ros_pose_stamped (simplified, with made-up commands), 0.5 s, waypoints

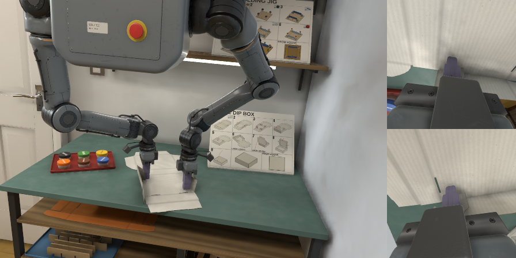R 303 -155 16, 1 0 -100, 91 41 1, 0. L 350 29 14, -1 0 -100, -91 -41 0, 0. Base. Camera -789 -279 603, 95 10 -30, 13 -99 8
right_pose: {position: {x: 0.3026, y: -0.1551, z: 0.0164}, orientation: {x: 0.542, y: 0.840, z: 0.002, w: 0.002}}
right_gripper: {position: 0.0000}
left_pose: {position: {x: 0.3496, y: 0.0290, z: 0.0138}, orientation: {x: 0.840, y: -0.543, z: -0.002, w: 0.002}}
left_gripper: {position: 0.0000}
base: {forward: 0.0000, left: 0.0000, turn_left: 0.000}

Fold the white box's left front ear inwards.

right_pose: {position: {x: 0.3022, y: -0.1559, z: 0.0095}, orientation: {x: 0.542, y: 0.840, z: 0.002, w: 0.002}}
right_gripper: {position: 0.0005}
left_pose: {position: {x: 0.3686, y: 0.0280, z: 0.0228}, orientation: {x: 0.840, y: -0.542, z: -0.002, w: 0.001}}
left_gripper: {position: 0.0015}
